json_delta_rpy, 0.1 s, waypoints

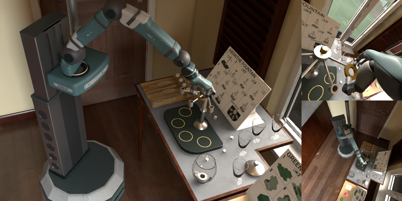R 676 152 317, 0 0 -100, 98 22 0, 26, tips 16 19 107, 16 75 108, 7 45 63. Base. Camera 1007 -1072 1415, -32 66 -67, 88 47 4

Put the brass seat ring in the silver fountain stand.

{"arm": {"position": {"x": -0.5, "y": 41.3, "z": 16.4}, "rotation": {"roll": -0.1, "pitch": 0.2, "yaw": -1.3}, "grip": 0.12, "thumb": {"thumb_x": 0.1, "thumb_y": 7.9, "thumb_z": -2.6}, "index": {"index_x": 0.8, "index_y": -7.9, "index_z": -2.8}, "middle": {"middle_x": 0.0, "middle_y": 0.0, "middle_z": -0.1}}}
